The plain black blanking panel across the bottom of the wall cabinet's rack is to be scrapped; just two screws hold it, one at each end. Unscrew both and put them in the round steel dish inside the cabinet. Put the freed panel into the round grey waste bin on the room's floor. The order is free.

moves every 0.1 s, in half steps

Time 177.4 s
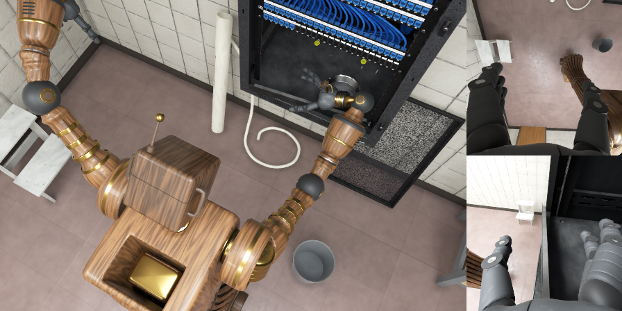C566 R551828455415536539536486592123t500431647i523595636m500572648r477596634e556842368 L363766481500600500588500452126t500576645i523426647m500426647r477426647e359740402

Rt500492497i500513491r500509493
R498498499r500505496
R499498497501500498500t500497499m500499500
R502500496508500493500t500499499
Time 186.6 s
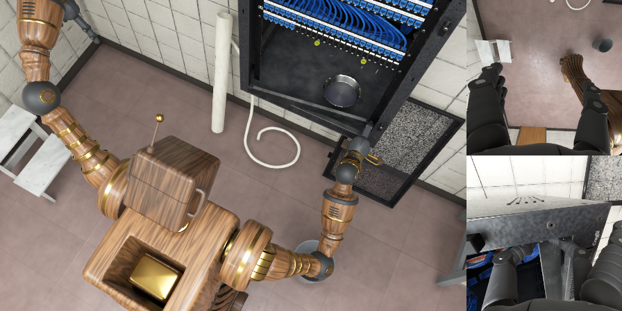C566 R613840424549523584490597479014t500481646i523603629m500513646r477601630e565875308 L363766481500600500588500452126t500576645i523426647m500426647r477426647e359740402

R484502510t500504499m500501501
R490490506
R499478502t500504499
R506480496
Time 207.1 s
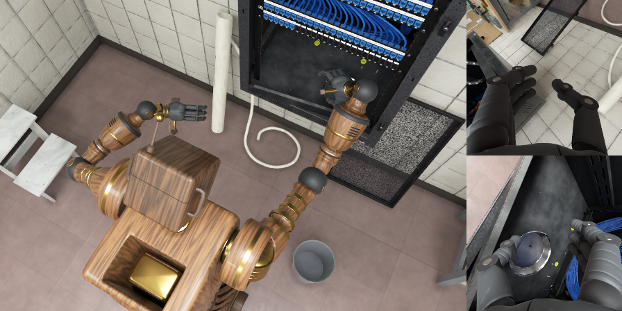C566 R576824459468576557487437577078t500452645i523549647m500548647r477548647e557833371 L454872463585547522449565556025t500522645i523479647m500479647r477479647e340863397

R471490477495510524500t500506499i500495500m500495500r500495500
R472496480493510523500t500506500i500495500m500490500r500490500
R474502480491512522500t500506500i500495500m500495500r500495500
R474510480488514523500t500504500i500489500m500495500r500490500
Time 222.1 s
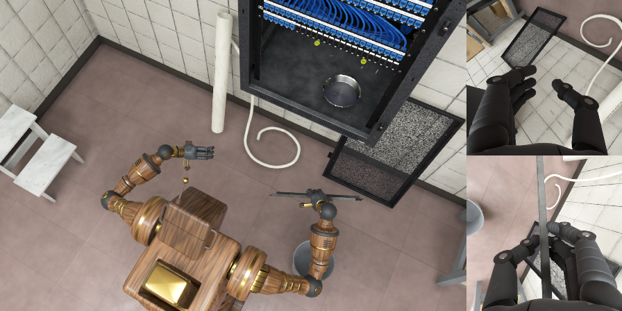C566 R581973402491583555486444582000t500486643i523512645m500500644r477498644e569970299 L454972463585547522449565556025t500522645i523479647m500479647r477479647e340963397

R551558451480500486500
R553560451480502486500
R554562449480502486500
R553562446481504488500
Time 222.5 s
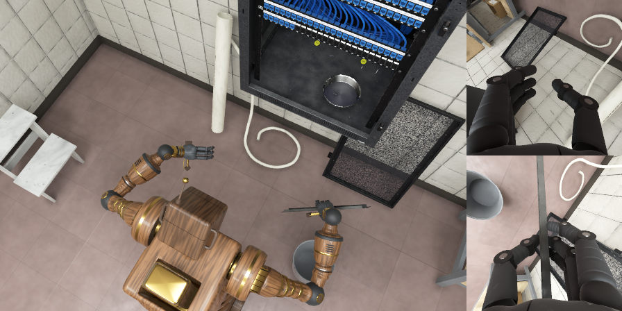C566 R595989389502592540481461590000t500486643i523512645m500500644r477498644e571968290 L454972463585547522449565556025t500522645i523479647m500479647r477479647e340963397

R552562445481504488500
R552560443482504487500
R552560443482504487500
R555562442482504487500
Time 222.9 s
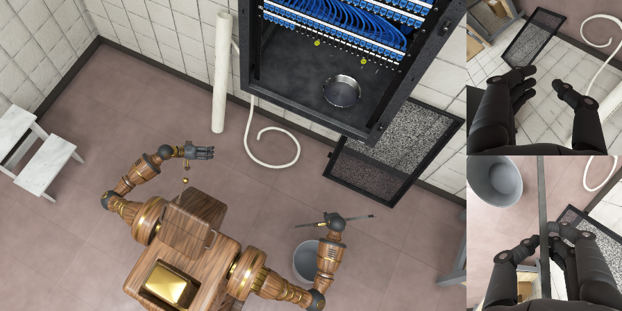C566 R607999376512596527480475595000t500486643i523512645m500500644r477498644e570966283 L454972463585547522449565556025t500522645i523479647m500479647r477479647e340963397

R557564443484506488500
R557564443487508487500
R559562444487510485500
R561564443488510483500
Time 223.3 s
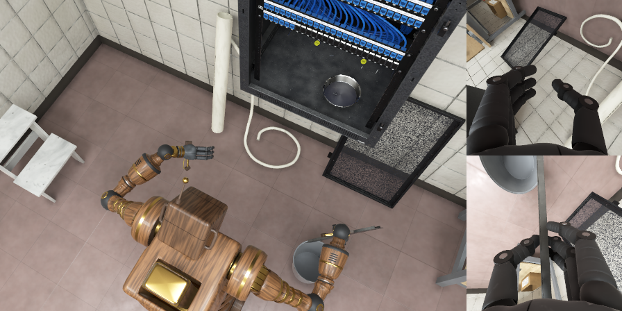C566 R621999364523596516484488598000t500486643i523512645m500500644r477498644e569966278 L454972463585547522449565556025t500522645i523479647m500479647r477479647e340963397

R559566444491510482500
R556564445493510483500
R551560447493510483500
R544554452495508484500
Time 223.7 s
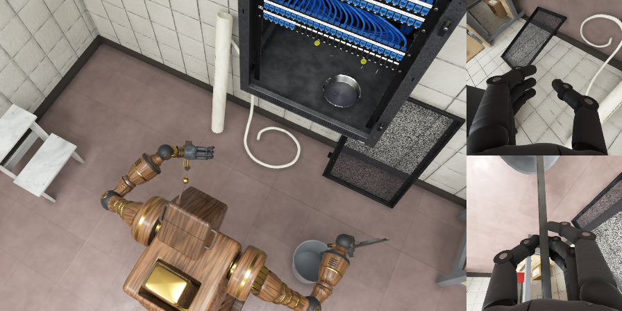C566 R634999351536593508490495599000t500486643i523512645m500500644r477498644e566968276 L454972463585547523449565556025t500522645i523479647m500479647r477479647e340963397

R531542460495506487500
R521530470496504489500
R512514486
hold
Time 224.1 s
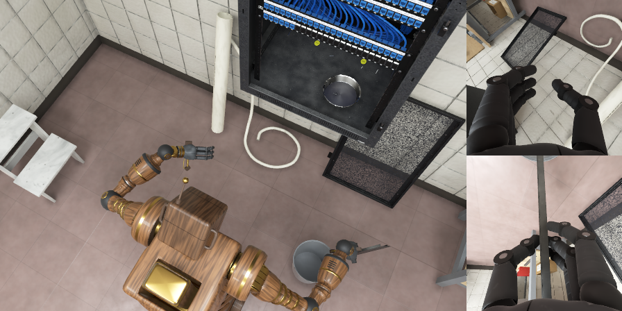C566 R638999346542591505492498600000t500486643i523512645m500500644r477498644e564970275 L454972463585547523449565556025t500522645i523479647m500479647r477479647e340963397

hold
R498498499t500521490i500488495m500488493
R496502498
R489520499
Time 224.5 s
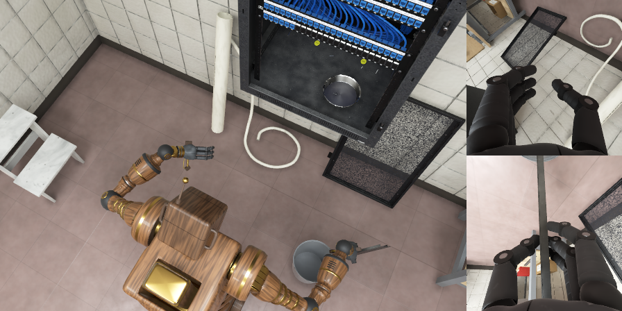C566 R638999346542591505492498600000t500486643i523512645m500500644r477498644e563970275 L454972463585547523449565556025t500522645i523479647m500479647r477479647e340963397

R478540500
R469560500
R462576499
R458586499
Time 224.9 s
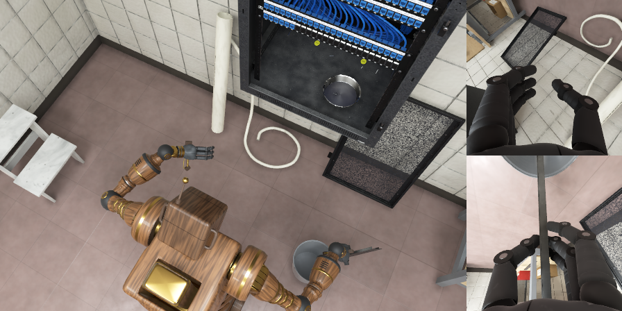C566 R630999346541591505492498600000t500486643i523512645m500500644r477498644e556977278 L454972463585547523449565556025t500522645i523479647m500479647r477479647e340963397

R456590498
R459592498
R459592498500500500500
R461594498
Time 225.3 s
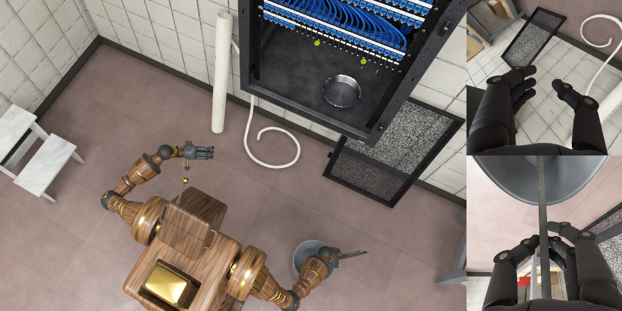C566 R621999345541591505492498600000t500486643i523512645m500500644r477498644e546985284 L454972463585547523449565556025t500522645i523479647m500479647r477479647e340963397

R462594499499500502500
R464588500
R470582498499500502500
R476574499501500503500
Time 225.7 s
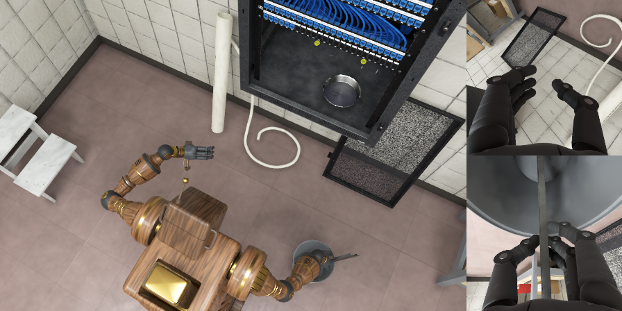C566 R614999345540592505492498600000t500486643i523512645m500500644r477498644e540990296 L454972463585547523449565556025t500522645i523479647m500479647r477479647e340963397

R480564499
R485552499499502502500
R487544500
R491532500499500502500
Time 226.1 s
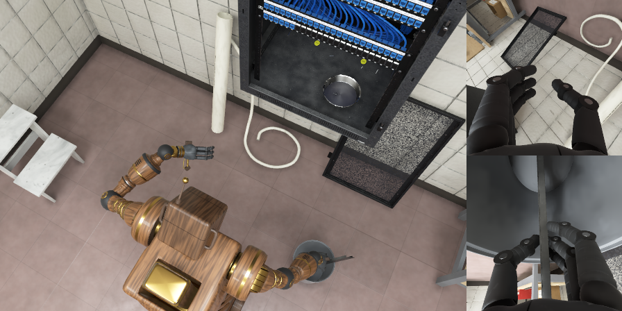C566 R611999345539592505493498600000t500486643i523512645m500500644r477498644e542990309 L454972463585547523449565556025t500522645i523479647m500479647r477479647e340963397

R494524499
R498514499
R498506499e512490526
R498502499e506496510
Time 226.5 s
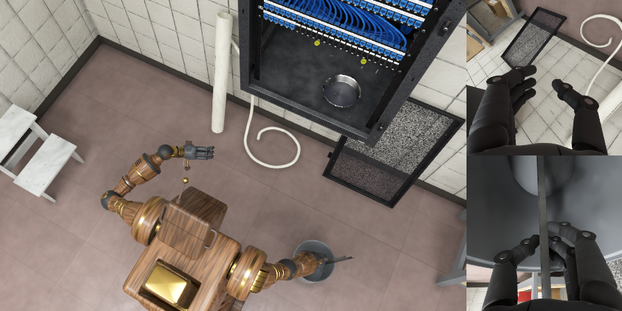C566 R610999345538592505493498600000t500486643i523512645m500500644r477499644e545987319 L454973463585547523449565556025t500522645i523479647m500479647r477479647e340963397

Re503500504
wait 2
Rt500511496i500494498m500494497r500493496
Rt500501500i500499500m500499500r500499500
Rt500498500i500501500m500501500r500501500
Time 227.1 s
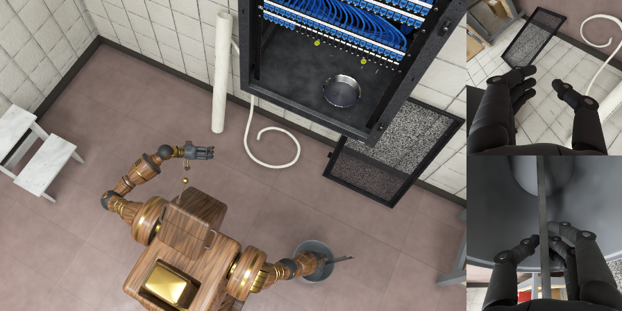C566 R610999345538592505493498600000t500485644i523513645m500501645r477499645e545986319 L454972463585547523449565556025t500522645i523479647m500479647r477479647e340963397

R500500500t500497500i500503500m500503500r500503500
Rt500497499i500504499m500504499r500504499
Rt500492500i500509500m500514501r500514501
Rt500484501i500516501m500518502r500520502
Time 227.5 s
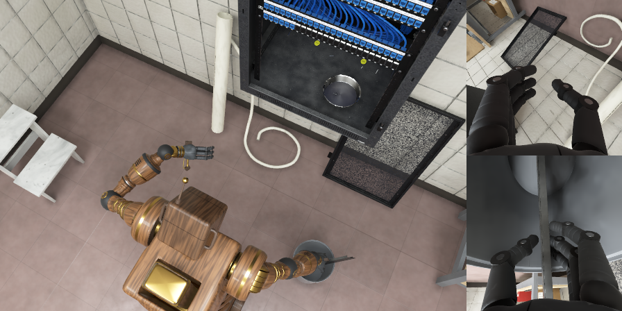C566 R610999345538592504493498600011t500480644i523519645m500508645r477507645e546986320 L454972463585547523449565556025t500522645i523479647m500479647r477479647e340963397

Rt500487501i500513501m500520502r500519502
Rt500492501i500507501m500517501r500518501
hold
hold
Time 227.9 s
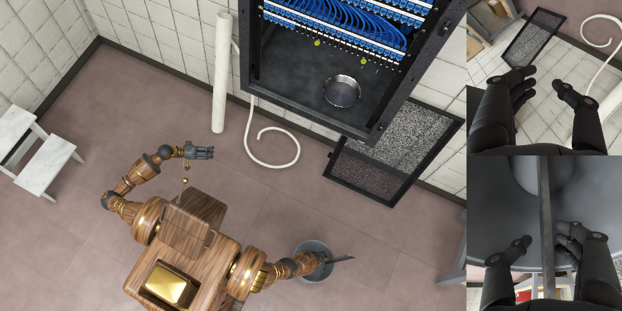C566 R610999345538592504493498600039t500470645i523529646m500527646r477527646e546986320 L454972463585547523449565556025t500522645i523479647m500479647r477479647e340963397

hold
R500496500t500497500i500503500m500504500r500505500
R498486499
R491472496t500494500i500506500m500506500r500506500
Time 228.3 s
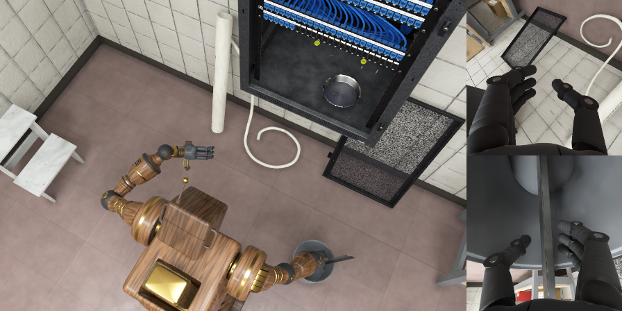C566 R610999345538592504493498600045t500468645i523531646m500531646r477531646e543988314 L454973463585547522449565556025t500522645i523479647m500479647r477479647e340963397

R487458498
R486452497502500501500
R485442499t500495500i500505500m500505500r500505500
R482432500
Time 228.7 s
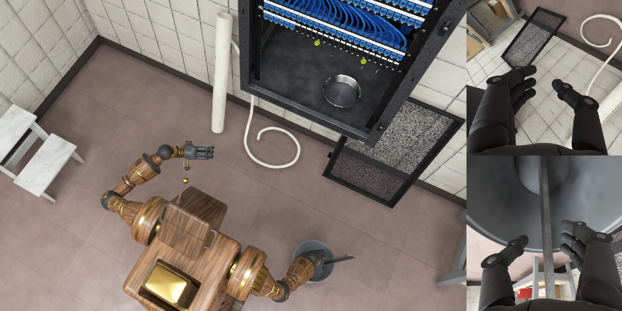C566 R606999344537593505493498600055t500463645i523536646m500536646r477536646e536992295 L454973463585547522449565556025t500522645i523479647m500479647r477479647e340963397

R478422500t500494500i500506500m500506500r500506500
R474414498t500495500
R474406498
R476406499t500495500i500505500m500505500r500505500
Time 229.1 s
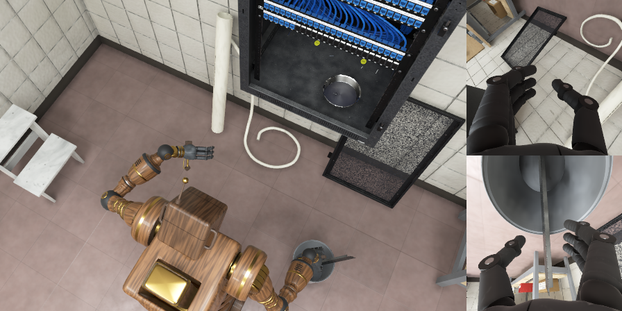C566 R600999343538593505493498600064t500458645i523540646m500540646r477540646e533990278 L454972463585547522449565556025t500522645i523479647m500479647r477479647e340963397

R479414498
R487448498
R496482500t500498500
hold
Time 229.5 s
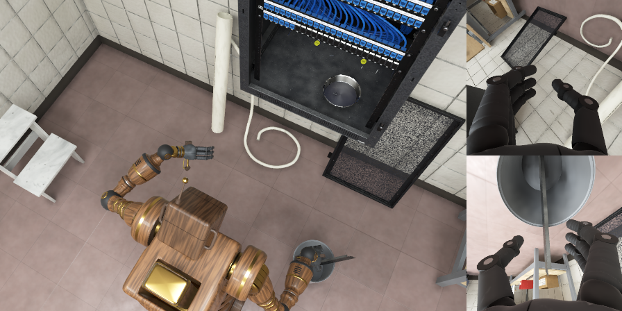C566 R597999343538593505493498600071t500455645i523544646m500544646r477544646e534986271 L454972463585547523449565556025t500522645i523479647m500479647r477479647e340963397

hold
R502500501
hold
R502500501
R503500504
R503500504
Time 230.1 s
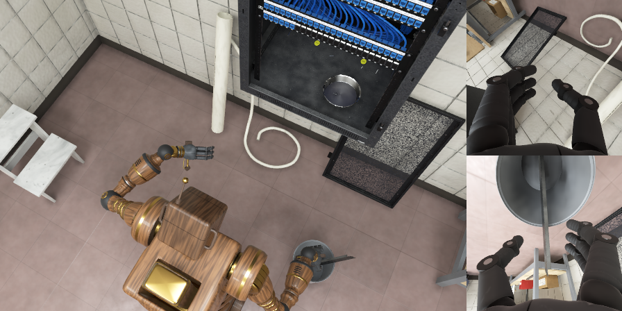C566 R598999344538593505493498600071t500455645i523544646m500544646r477544646e535987271 L454972463585547523449565556025t500522645i523479647m500479647r477479647e340963397

R502500501
hold
hold
R500498500 L500498500
R500494500 L500494500
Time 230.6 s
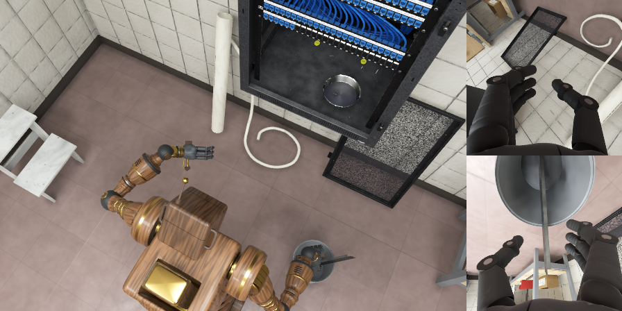C566 R598999344538593505493498600071t500455645i523544646m500544646r477544646e535987271 L454972463585547523449565556025t500522645i523479647m500479647r477479647e340963397

R500486500e500488500 L500486500e502488501
R500478500e499478502 L500478500e503480499
R500474500e499470502 L500472500e503472499
R500468500e499466502 L500468500e501468498
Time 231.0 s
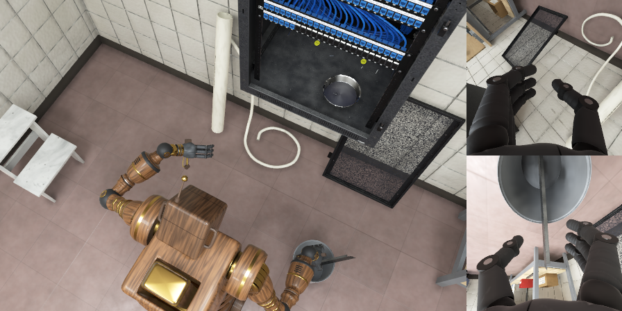C566 R598999344538593505493498600071t500455645i523544646m500544646r477544646e535982271 L454967463585547522449565556025t500522645i523479647m500479647r477479647e340959397

R500460500e500460500 L500460500e500460500
R500454500e501458498 L498454499e499456502
R499448497e503456495 L498448499e497452505
R501452498e502456496 L500452500e498454504
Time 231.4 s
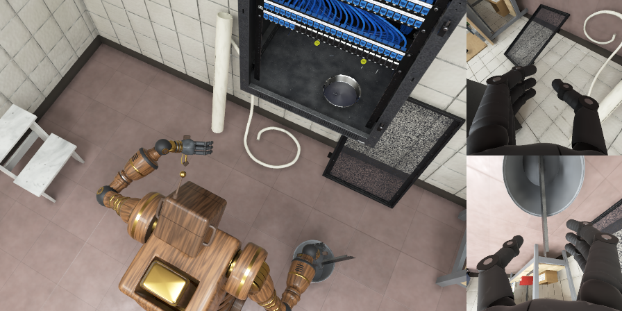C566 R598999344538592505493498600071t500455645i523544646m500544646r477544646e535973271 L454956464585547522449565556025t500522645i523479647m500479647r477479647e340949398

R500456500e500458500 L501456498e500458500
R499456502e500458500 L500456500e499458502
R500458500e500460500 L500458500e499458502
R500462500e500462500 L500462500e500462500
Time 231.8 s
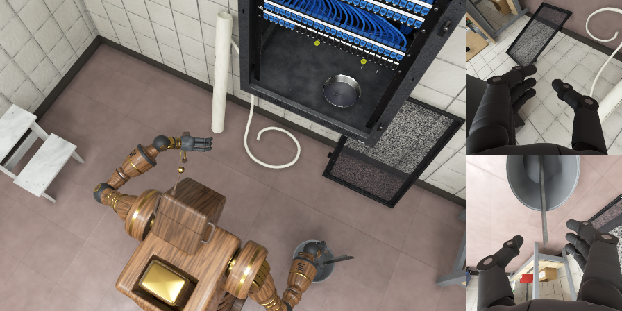C566 R598999344538592505493498600071t500455645i523544646m500544646r477544646e535964270 L454947463585547523449565556025t500522645i523479647m500479647r477479647e340940398

R500464500e499462502 L500464500e501464498
R500462500e499460502 L500462500e500460500
R500458500e500458500 L499458497e499458502
R498458499e500460500 L499458497e500458500
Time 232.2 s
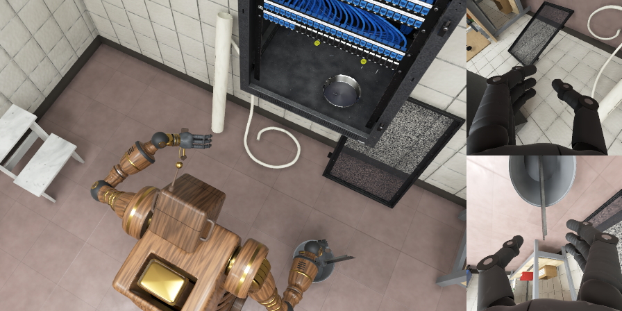C566 R598999344538593505493497600071t500455645i523544646m500544646r477544646e535955271 L454938463585547522449565556025t500522645i523479647m500479647r477479647e339931398

R498458499e501458498 L500458500e500458500
R500460500e500460500 L500458500e502460501
R500460500e500460500 L500460500e502462501
R500462500e500460500 L500462500e502462501
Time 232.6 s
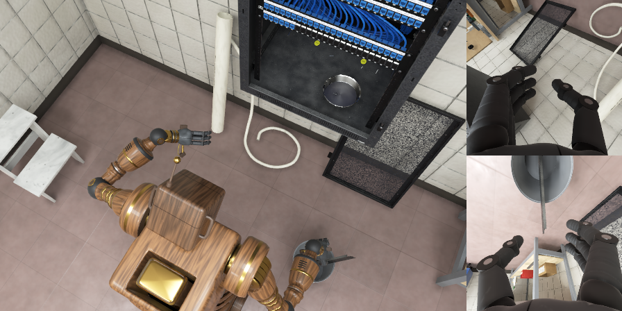C566 R598999344538593505493497600071t500455645i523544646m500544646r477544646e535946270 L454929463585547522449565556025t500522645i523479647m500479647r477479647e339922398

R500462500e499460502 L500462500e500462500
R500458500e500460500 L500458500e500458500
R500458500e500458500 L500458500e500458500
R501458498e500458500 L500458500e500458500
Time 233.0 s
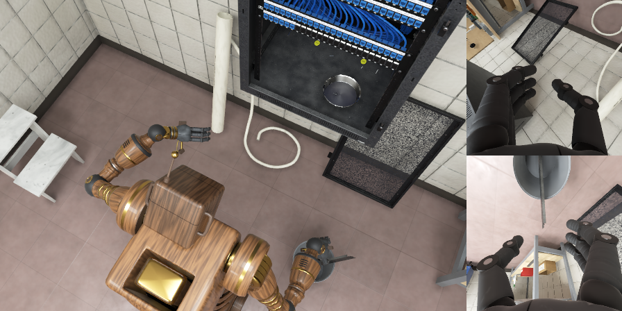C566 R598999344538593505493498600071t500455645i523544646m500544646r477544646e535937271 L454920463585547523449565556025t500522645i523479647m500479647r477479647e340913398

R500460500e500460500 L500460500e500460500
R500462500e500462500 L500462500e500462500
R500460500e500462500 L500460500e499460502
R500460500e500460500 L500460500e500460500
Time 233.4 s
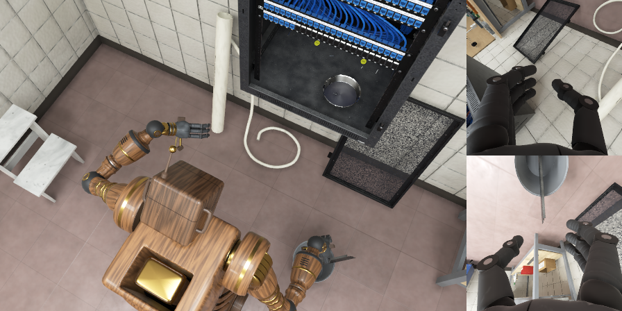C566 R598999344538592505493498600071t500455645i523544646m500544646r477544646e535928271 L454911464585547523449565556025t500522645i523479647m500479647r477479647e340904398

R500460500e500460500 L501460498e500460500
R500460500e500460500 L499460497e500460500
R500460500e500460500 L498460499e500460500
R500460500e500460500 L500460500e500460500
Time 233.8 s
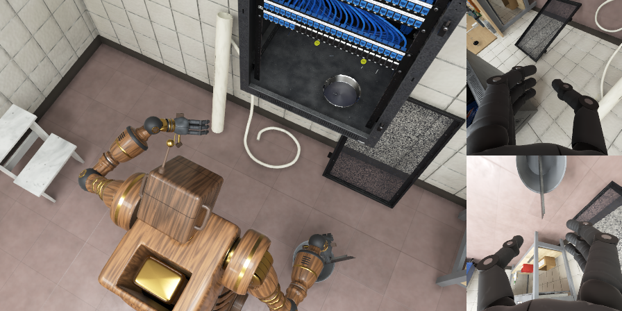C566 R598999344538593505493497600071t500455645i523544646m500544646r477544646e535919271 L454903463585547522449565556025t500522645i523479647m500479647r477479647e339895398

R500460500e500460500 L500460500e502462501
R500460500e500460500 L500460500e500460500
R500458500e500460500 L500458500e500460500
R500460500e500460500 L500460500e500460500
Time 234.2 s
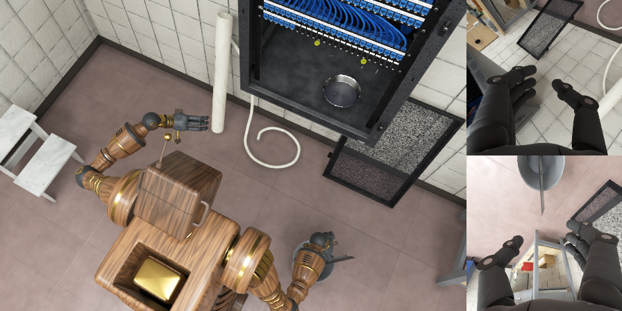C566 R598990344538593505493497600071t500455645i523544646m500544646r477544646e535910271 L454893463585547523449565556025t500522645i523479647m500479647r477479647e340886398

R501462498e500460500 L500460500e500462500
R498462499e500462500 L500462500e501462498
R498464499e496462503 L500466500e502464496
R500472500e495464506 L498472499e504468493
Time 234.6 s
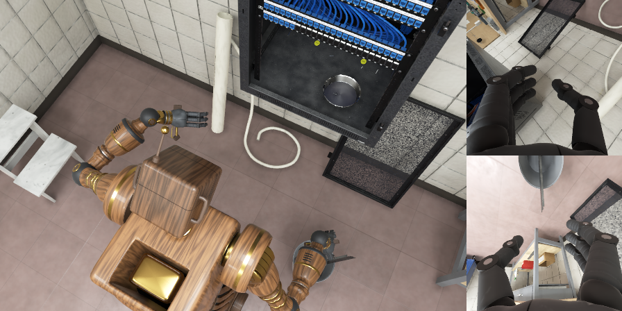C566 R598982344538592505493498600071t500455645i523544646m500544646r477544646e535901271 L454886464585547522449565556025t500522645i523479647m500479647r477479647e340878397

R500480500e497474505 L498480499e502478496
R500486500e500486500 L500486500e503488499
hold
hold
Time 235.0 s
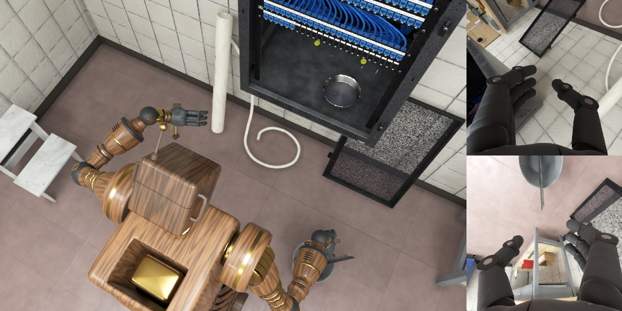C566 R598980344538593505493498600071t500455645i523544646m500544646r477544646e535898271 L454884464585547522449565556025t500522645i523479647m500479647r477479647e340874397

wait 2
Rt500499500i500502500r500502501
Rt500492502i500513501m500507502r500514501
Rt500485503i500529499m500517503r500531498
Rt500476501i500544492m500525501r500544490
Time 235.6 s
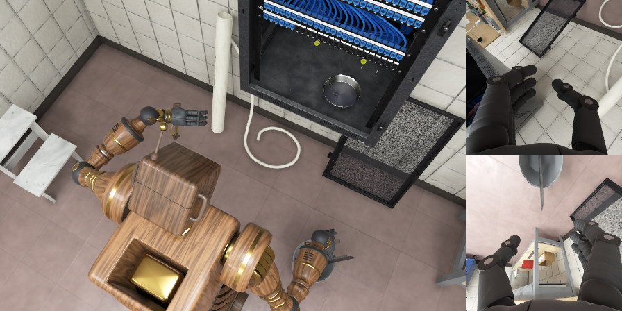C566 R598980344538593505493498600092t500446647i523563647m500555649r477564647e535898271 L454883464585547522449565556025t500522645i523479647m500479647r477479647e340874397

Rt500479499i500544484m500523498r500538488
Ri500525488r500526487
Rt500491498i500516488r500514491
Rt500493498r500510492
